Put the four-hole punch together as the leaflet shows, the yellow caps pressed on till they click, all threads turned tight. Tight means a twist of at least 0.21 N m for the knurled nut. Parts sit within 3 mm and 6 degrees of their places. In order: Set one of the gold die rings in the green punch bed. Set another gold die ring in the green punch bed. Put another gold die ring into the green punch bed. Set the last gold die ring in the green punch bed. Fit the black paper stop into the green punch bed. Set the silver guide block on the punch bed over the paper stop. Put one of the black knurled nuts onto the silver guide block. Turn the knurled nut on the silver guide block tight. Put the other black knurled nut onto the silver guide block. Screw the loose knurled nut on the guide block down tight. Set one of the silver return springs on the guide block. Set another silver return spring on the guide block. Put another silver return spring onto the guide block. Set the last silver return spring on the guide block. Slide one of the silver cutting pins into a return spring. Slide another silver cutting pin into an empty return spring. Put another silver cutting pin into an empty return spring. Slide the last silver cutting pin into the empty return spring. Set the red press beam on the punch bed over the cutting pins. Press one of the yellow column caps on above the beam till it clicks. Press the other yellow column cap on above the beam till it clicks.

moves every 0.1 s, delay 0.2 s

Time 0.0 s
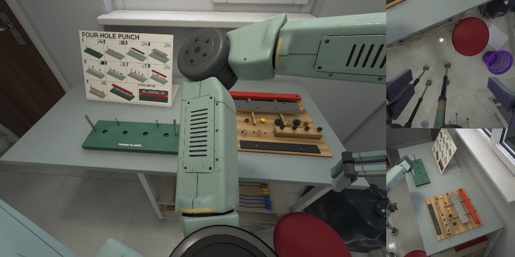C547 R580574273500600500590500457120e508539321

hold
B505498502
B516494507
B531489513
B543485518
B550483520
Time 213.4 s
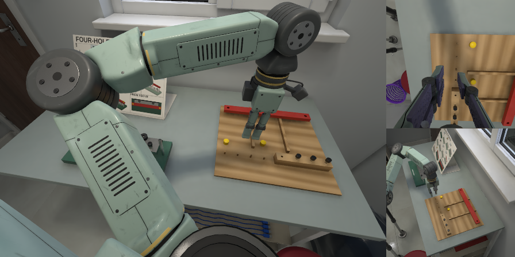C547 R547586324499600499516501599024e460540307

R555509496e548509529
R553515497e547505522
R550519498
R542527498
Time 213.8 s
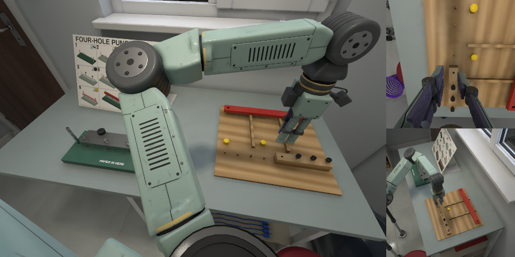C547 R570591322499600499516501599024e482543319

R534534499
R520531499
R508523500
R500512501
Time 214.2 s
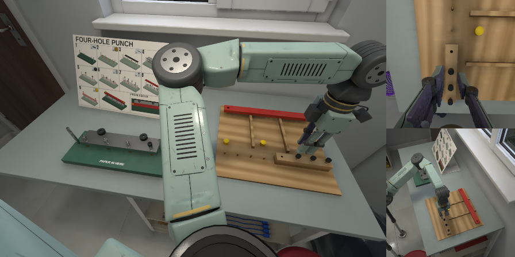C547 R585603321499600499516501599024e495547324

hold
hold
R500500500
hold
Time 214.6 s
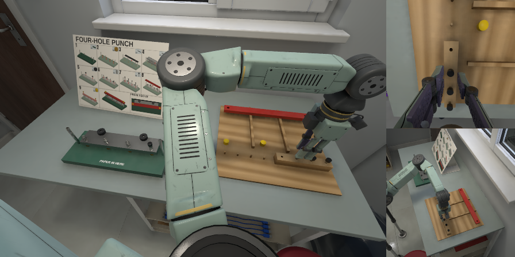C547 R585606321500600500516500599024e495548324

hold
R500505500
R500509500
R500511500
R500511500
R500508500
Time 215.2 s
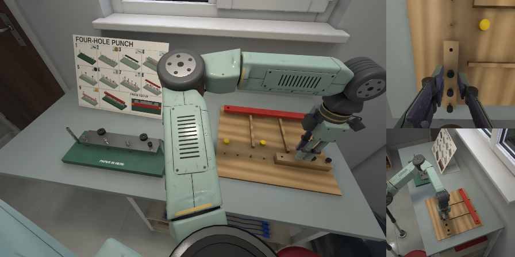C547 R585609321500600500516500599024e495549325

R500504500
R500502500
hold
hold
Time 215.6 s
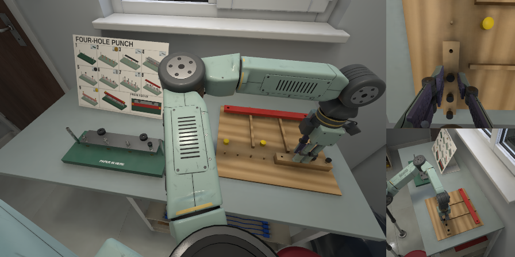C547 R585612321500600500516500599024e495550325

R500500500500500500483
hold
hold
hold
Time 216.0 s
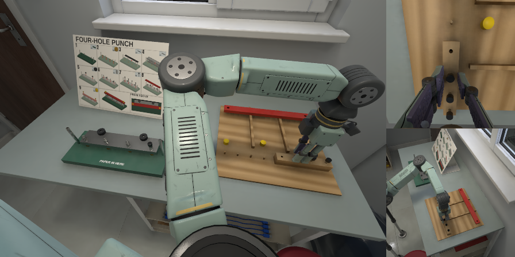C547 R585612321500600500516500599020e495551325

hold
hold
hold
hold
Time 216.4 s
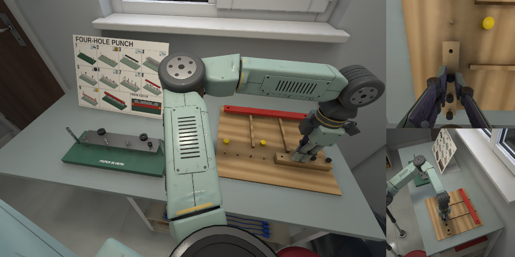C547 R585612321500600500516500599012e495551325

hold
hold
R500491500
R500483500
R500477500
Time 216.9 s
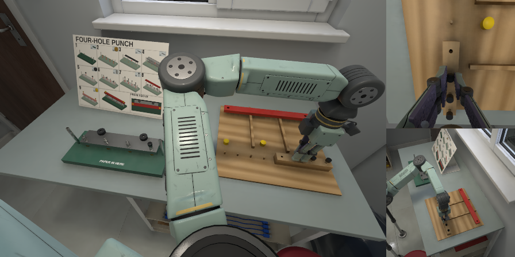C547 R585612321500600499516501599012e495550325

R497475500
R488469501
R476466502
R464470503
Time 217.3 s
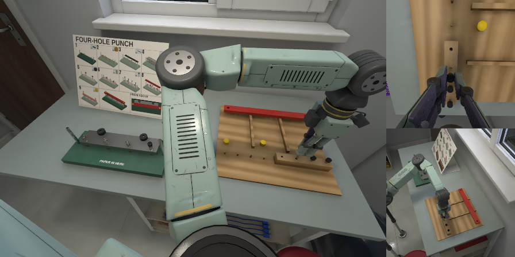C547 R584601321500600500516500599012e493545323

R456476504
R452483504
R449487504
R449491504500500501500
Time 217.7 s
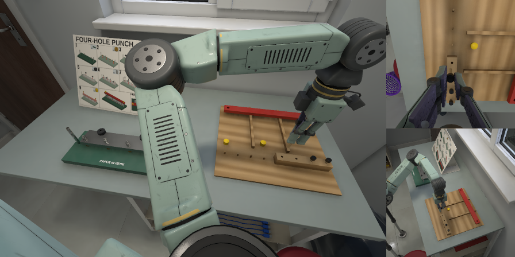C547 R565588323501600500516500599012e476543317

R448494504
R447496504
R448497504
R447498505e461506468
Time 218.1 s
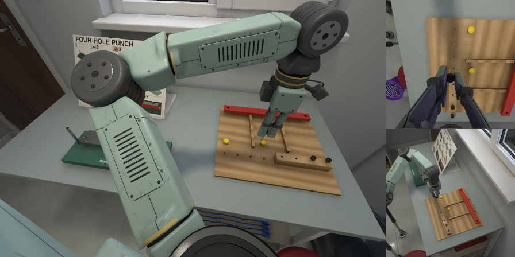C547 R546585324501600501516499599012e457546307

R448499505e463500462
R448499504e466503462
R449500504e471498459
R448500505e473500459
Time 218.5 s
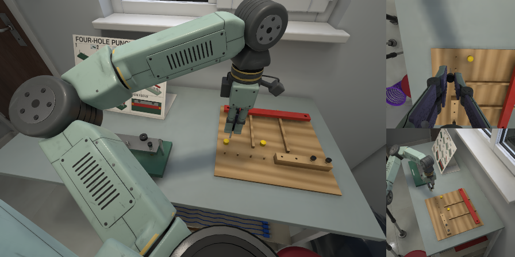C547 R523584326501600500516500599012e440549292

R449500504e477501460
R449501504e481499460
R448501504e484502463
R449502504e488498464
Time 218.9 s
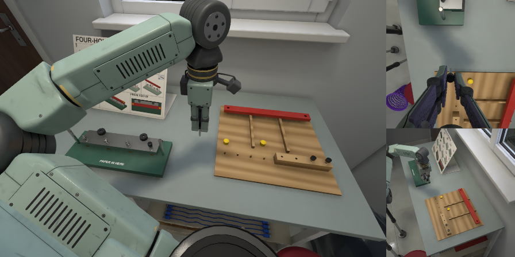C547 R500584328501600500516500599012e429549274

R448503504e490500467
R448503504e493497468
R450505504e496495471
R449506505e495502477
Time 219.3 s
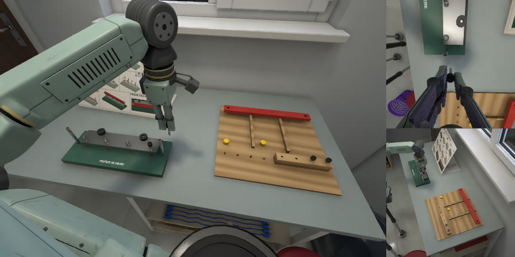C547 R477585330501600500516500599012e425549259

R450508504e494511484
R455513504e496506484
R460516503e500496485
R474517502
